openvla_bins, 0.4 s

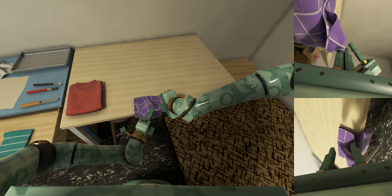R 69 17 617, -33 -9 94, 35 91 21, 40. L 22 64 601, 40 -74 54, 1 -59 -81, 2. Base. Head 0 54. Camera 1366, 0 -59 -81

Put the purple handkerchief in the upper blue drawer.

126 129 130 99 136 113 81 128 128 128 128 128 128 0 128 128 128 128 128
